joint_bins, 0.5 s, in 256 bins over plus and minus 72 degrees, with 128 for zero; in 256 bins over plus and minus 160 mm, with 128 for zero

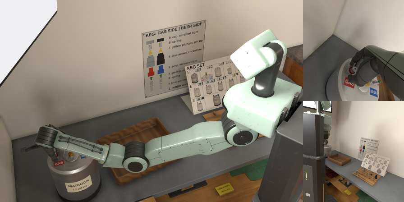R joints -39 61 55 -37 -102 63, 733 380 1023, 0 0 -100, 80 -60 0, 32, tips 18 30 148, 31 82 150, 7 81 149, -14 50 72. Torso joints 590. Base. Camera -234 819 2115, 51 -58 -64, -76 -64 -3

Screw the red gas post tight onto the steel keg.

133 115 156 147 139 81 73 128 130 128 128 128 128 129 129 128 128 128 130 128 128 128 128
